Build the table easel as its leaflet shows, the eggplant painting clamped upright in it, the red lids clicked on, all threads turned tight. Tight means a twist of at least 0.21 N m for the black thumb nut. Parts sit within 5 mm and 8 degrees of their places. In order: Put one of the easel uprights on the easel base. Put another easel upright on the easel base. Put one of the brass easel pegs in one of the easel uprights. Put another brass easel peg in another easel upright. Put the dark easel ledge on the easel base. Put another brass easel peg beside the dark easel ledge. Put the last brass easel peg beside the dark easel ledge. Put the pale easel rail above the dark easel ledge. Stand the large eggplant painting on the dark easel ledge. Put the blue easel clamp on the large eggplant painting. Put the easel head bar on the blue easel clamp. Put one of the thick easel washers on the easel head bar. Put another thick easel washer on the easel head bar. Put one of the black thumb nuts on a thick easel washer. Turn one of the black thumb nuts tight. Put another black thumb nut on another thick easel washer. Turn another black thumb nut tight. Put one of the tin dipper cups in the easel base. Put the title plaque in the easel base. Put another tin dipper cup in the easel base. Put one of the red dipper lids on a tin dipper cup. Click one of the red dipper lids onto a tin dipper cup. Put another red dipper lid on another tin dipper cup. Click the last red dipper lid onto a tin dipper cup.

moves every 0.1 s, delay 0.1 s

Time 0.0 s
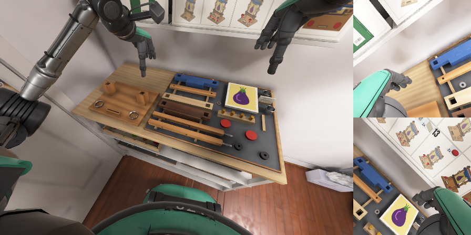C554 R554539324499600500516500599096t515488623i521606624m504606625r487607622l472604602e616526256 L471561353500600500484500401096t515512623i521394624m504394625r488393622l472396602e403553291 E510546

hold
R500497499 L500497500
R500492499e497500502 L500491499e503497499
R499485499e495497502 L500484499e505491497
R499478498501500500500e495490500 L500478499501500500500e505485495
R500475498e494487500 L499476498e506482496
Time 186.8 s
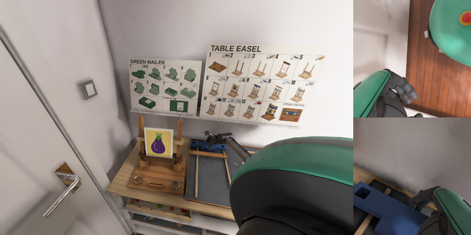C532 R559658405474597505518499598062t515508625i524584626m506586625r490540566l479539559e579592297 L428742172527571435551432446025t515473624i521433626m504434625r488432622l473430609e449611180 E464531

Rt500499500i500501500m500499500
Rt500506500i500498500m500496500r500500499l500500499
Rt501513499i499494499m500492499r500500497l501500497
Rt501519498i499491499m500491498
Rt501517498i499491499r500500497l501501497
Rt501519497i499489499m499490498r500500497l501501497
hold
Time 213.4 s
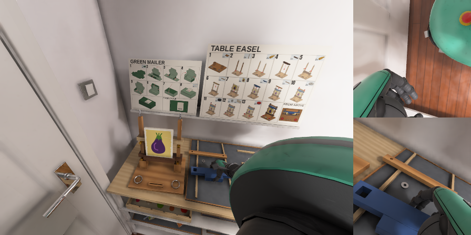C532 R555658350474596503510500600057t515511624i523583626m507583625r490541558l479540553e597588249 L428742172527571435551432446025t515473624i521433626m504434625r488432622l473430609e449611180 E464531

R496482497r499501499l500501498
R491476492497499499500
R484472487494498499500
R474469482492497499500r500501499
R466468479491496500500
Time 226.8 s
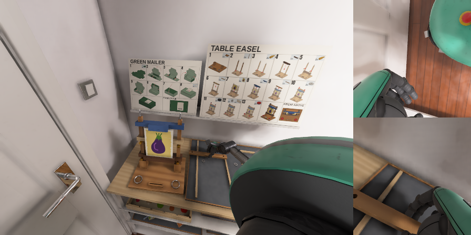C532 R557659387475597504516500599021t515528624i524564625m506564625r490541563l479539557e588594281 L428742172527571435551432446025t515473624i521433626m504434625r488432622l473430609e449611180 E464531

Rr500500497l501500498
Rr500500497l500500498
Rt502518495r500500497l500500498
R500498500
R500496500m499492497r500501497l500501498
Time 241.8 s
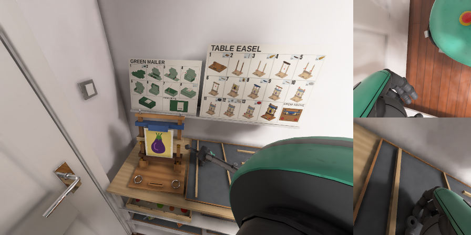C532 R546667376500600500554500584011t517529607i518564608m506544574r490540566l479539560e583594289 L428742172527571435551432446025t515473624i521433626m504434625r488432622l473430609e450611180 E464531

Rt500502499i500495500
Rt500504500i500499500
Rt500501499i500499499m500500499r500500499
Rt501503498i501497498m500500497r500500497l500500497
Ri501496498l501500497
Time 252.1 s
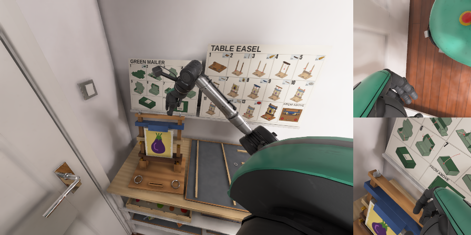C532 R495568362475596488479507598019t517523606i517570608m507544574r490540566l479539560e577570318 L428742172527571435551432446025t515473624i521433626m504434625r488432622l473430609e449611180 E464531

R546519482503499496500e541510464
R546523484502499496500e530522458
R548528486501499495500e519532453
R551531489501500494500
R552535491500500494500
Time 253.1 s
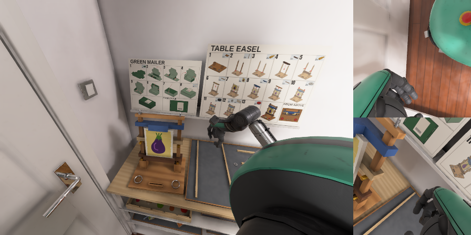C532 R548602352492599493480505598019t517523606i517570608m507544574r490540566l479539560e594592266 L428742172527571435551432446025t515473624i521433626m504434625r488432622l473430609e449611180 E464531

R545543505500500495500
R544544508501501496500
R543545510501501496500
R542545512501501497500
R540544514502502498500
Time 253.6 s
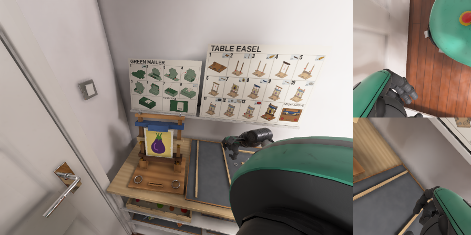C532 R573626356498600494481506598019t517523606i517570608m507544574r490540566l479539560e593593255 L428742172527571435551432446025t515473624i521433626m504434625r488432622l473430609e449611180 E464531

R539545516502502498500
R538545518503502499500
R535544519503502499500
R531541519503502500500
R524534516503501500500
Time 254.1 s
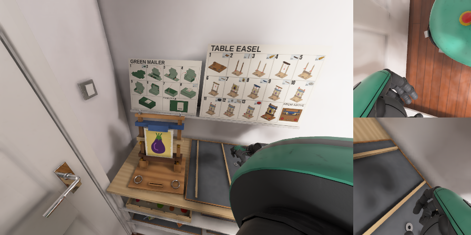C532 R593651365500600498485502599019t517523606i517570608m507544574r490540566l479539560e591595260 L428742172527571435551432446025t515473624i521433626m504434625r488432622l473430609e449611180 E464531

R516527512
R509517508502501500500
R503510504
R500504501
R500501500
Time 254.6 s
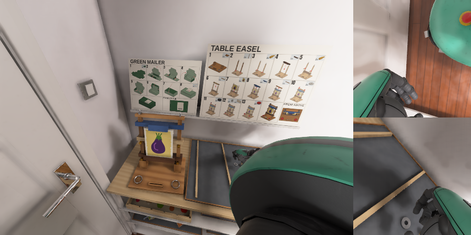C532 R598660369499600500486500599019t517523606i517570608m507544574r490540566l479539560e590596264 L428742172527571435551432446025t515473624i521433626m504434625r488432622l473430609e449611180 E464531

hold
hold
R500504502
R501509504
R501514505500500499500
R501516505
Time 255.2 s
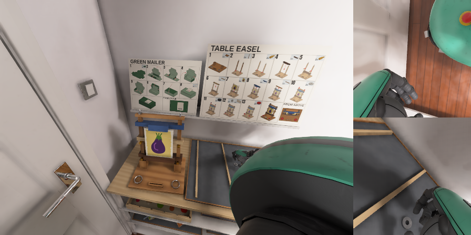C532 R598662370499600500486500599019t517523606i517570608m507544574r490540566l479539560e589596267 L428742172527571435551432446025t515473624i521433626m504434625r488432622l473430609e449611180 E464531

R501513503
R500507501
hold
hold
hold
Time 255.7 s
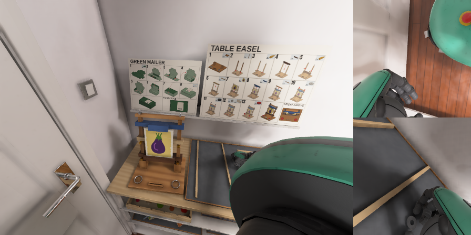C532 R598667371500600500486500599019t517523606i517570608m507544574r490540566l479539560e588597268 L428742172527571435551432446025t515473624i521433626m504434625r488432622l473430609e449611180 E464531

hold
Rt500505500i500495500
hold
Ri500495500
Rt500502500i501495500
Rt500502500i501495500
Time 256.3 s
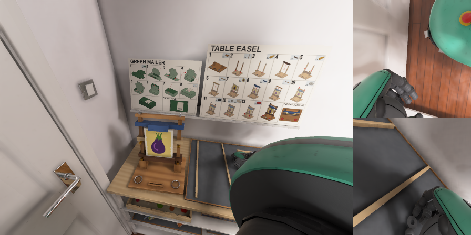C532 R598667371500600500486500599011t517528606i518564608m507544574r490540566l479539560e588597268 L428742172527571435551432446025t515473624i521433626m504434625r488432622l473430609e449611180 E464531

Rt500502500i500495500
Rt500503500i500495500
Rt500500499i500499499
Rt501503498i501497498m500500497r500501498l500500498
Rr500500497l501500497
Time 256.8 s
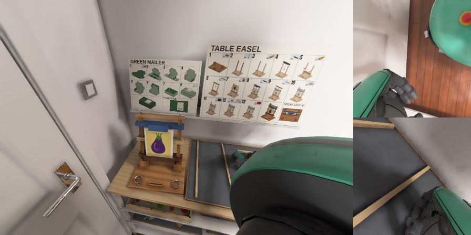C532 R598667371500600500486500599008t517529606i518561608m507544573r490540565l478539559e588597268 L428742172527571435551432446025t515473624i521433626m504434625r488432622l473430609e449611180 E464531

Rt500504499i501496498m500500497r500500497
Rm500500497r500500497l501501498
Rt499502499m500500497r500500497l500500498
Rm500500497l500500498
Rm500500497r500500497l500500498
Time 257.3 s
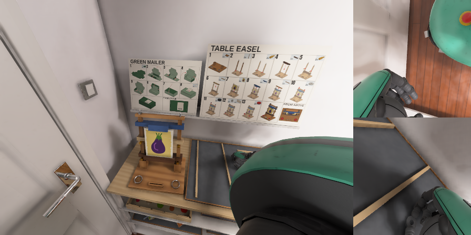C532 R598667371500600500486500599007t518531606i518562608m507544568r490540561l479540555e588597268 L428742172527571435551432446025t515473624i521433626m504434625r488432622l473430609e449611180 E464531

hold
R500499501i501494498m500500497r500501498l500501498
R500496500
R499492500
R494486499500499500500m500501500r500501499
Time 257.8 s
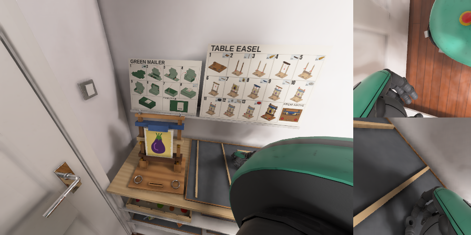C532 R598666371500600500486500599007t518531607i518561609m507544564r490541558l478541553e588597268 L428742172527571435551432446025t515473624i521433626m504434625r488432622l473430609e449611180 E464531

R488478498
R480471496
R472465495499499501500
R464461495499498501500
R460458495499498501500
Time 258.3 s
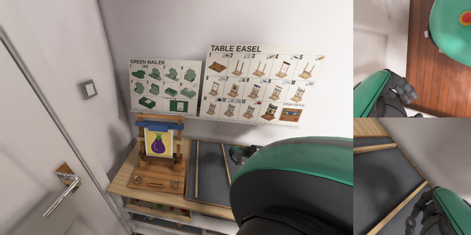C532 R586649369500600500483500599008t518531607i518561609m507545565r490542558l478541552e590596262 L428742172527571435551432446025t515473624i521433626m504434625r488432622l473430609e449611180 E464531

R458456496499498502500
R458455497498498502500
R458455500498498502500
R459454502498499502500
R460454503498499503500
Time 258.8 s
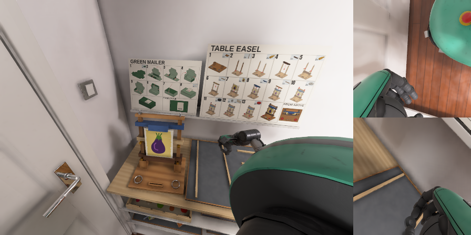C532 R563625368497600497480502598008t518531607i518561609m507545565r490542558l478541552e590595266 L428742172527571435551432446025t515473624i521433626m504434625r488432622l473430609e449611180 E464531

R460453504497498503500
R460453506497498502500e502489539
R461453507497498502500e501485542
R461454508497498503500
R461454509497498503500
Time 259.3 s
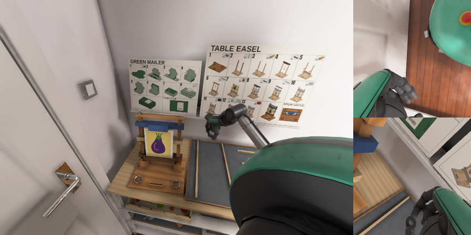C532 R541600371493599492477506597008t518531607i518561609m507545565r490542558l478541552e590589287 L428742172527571435551432446025t515473624i521433626m504434625r488432622l473430609e449611181 E464531

R460454510497498502500
R459454510497498501500
R460458510497497500500
R462462509497497499500e489461540
R465467508497497499500e485464534
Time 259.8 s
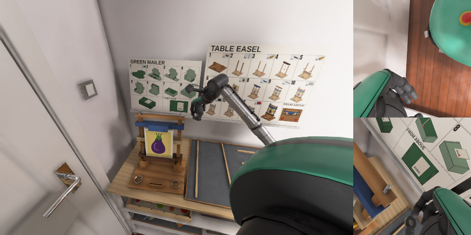C532 R520576375494599486472512595008t518531607i518561609m507545565r490542558l478541552e584571312 L428742172527571435551432446025t515473624i521433626m504434625r488432622l473430609e449611180 E464531

R468475507497498499500e476478528
R470483506498497499500
R476493503499497499500
R484499501499498499500
R492503500
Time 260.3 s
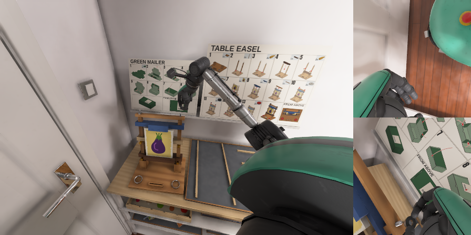C532 R506569377498598481468517593008t518531607i518561609m507545565r490542558l478541552e572565323 L428742172527571435551432446025t515473624i521433626m504434625r488432622l473430609e450611180 E464531

R498504500
R500503499
hold
hold
hold
R500501500500500501500
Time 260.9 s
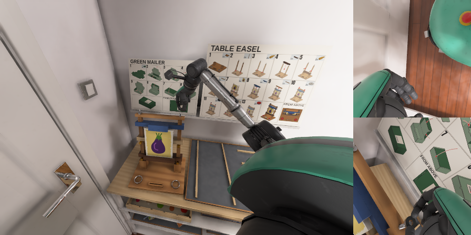C532 R505570377498598481468517593008t518531607i518561609m507545565r490542558l478541552e572565323 L428742172527571435551432446025t515473624i521433626m504434625r488432622l473430609e450611180 E464531

R500503499499500501500
R500505499498501502500
R500507499498501502500
R500509498498500502500
R500509498
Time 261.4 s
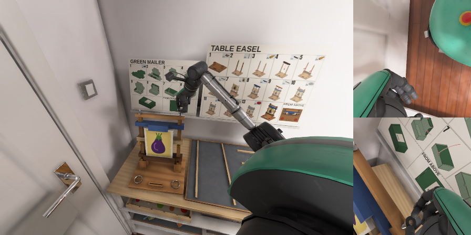C532 R505574376495597478468519593008t518531607i518561609m507545565r490542558l478541552e573567321 L428742172527571435551432446025t515473624i521433626m504434625r488432622l473430609e449611180 E464531

R500509498
R500509498
R500507498
R500505499
Rt499501499i501494496r500501500
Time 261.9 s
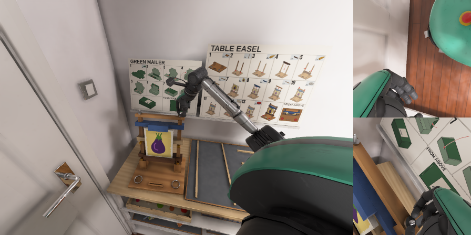C532 R505578376495597478468519593008t518531607i518561609m507545565r490542558l478541552e575569320 L428742172527571435551432446025t515473624i521433626m504434625r488432622l473430609e449611180 E464531

hold
hold
Rt499501499i500497499
Rt500501500i500500501r500499500
Rt500499500i500502501
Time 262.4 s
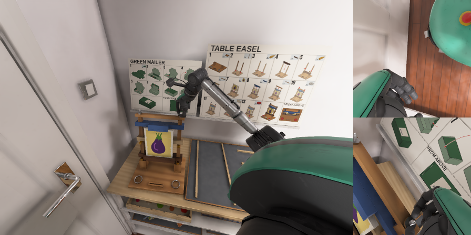C532 R505578376495597478468519593008t518530607i518561608m507545565r490542558l478541553e575569320 L428742172527571435551432446025t515473624i521433626m504434625r488432622l473430609e449611180 E464531

Ri500503500
Rt500497500i499505500m500500501r500500501l500500501
Rt500495499i499507499m500499505r500500503
Rm500500506r500500504l501498503
Rm500500506r500499503l501498503
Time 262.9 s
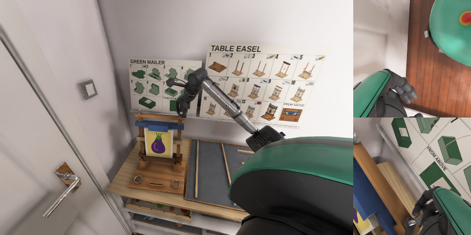C532 R505578376495597478468519593016t518525606i518568607m507544569r490541560l478540554e575569320 L428742172527571435551432446025t515473624i521433626m504434625r488432622l473430609e449611180 E464531

Rt499500500m500500504r500500502l501498503
Rm500499503r500500502l500500502
Rl500500502
Rr500500502
Rr500500502l500500502
hold
Rr500499501
R500498500r500499501
